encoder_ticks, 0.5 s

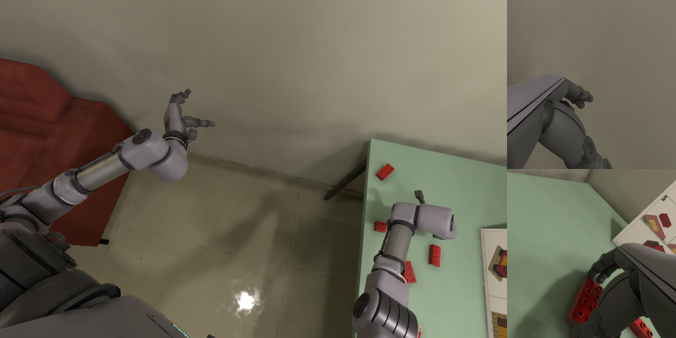R joints 34 3 40 -33 -55 69, 623 -383 22, 0 0 -100, 57 -82 0, 73, tips 15 3 125, 24 91 126, 5 91 125, -11 40 67, -27 38 60. L joints -19 48 131 159 68 -53, 462 401 247, 83 -5 -56, -23 -94 -25, 96, tips 15 12 123, 26 -106 124, 5 -106 125, -16 -106 122, -40 -102 103. Torso joints 525. Base. Camera 206 31 832, 30 20 -93, 56 -83 0
2431,2082,2500,1667,1423,2838,73,15,3,125,24,91,126,5,91,125,-11,40,67,-27,38,60,1837,2596,3542,3860,2824,1441,96,15,12,123,26,-106,124,5,-106,125,-16,-106,122,-40,-102,103,525,0,0,2048

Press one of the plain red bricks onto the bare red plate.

2431,2082,2502,1668,1422,2838,61,15,9,125,24,84,126,5,83,125,-11,40,67,-27,37,59,1838,2596,3542,3860,2824,1441,96,15,12,123,26,-105,124,5,-106,125,-16,-106,122,-40,-102,103,525,0,0,2048
